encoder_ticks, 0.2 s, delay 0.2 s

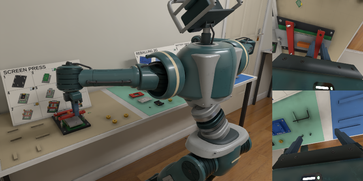R joints 96 77 -92 102 -87 94 -155, 417 -418 139, -1 1 -100, 0 -100 -1, 110. L joints 110 73 -122 96 -86 77 111, 435 436 70, 0 0 -100, -100 0 0, 19. Torso joints 345. Base. Camera -516 714 564, 77 -52 -37, -57 -82 -2
3135,2925,1006,3206,1053,3115,282,110,3295,2880,664,3139,1074,2919,3309,19,345,0,0,2048

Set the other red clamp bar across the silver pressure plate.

3135,2925,1006,3206,1053,3115,282,110,3273,2875,660,3134,1069,2895,3310,0,345,0,0,2048
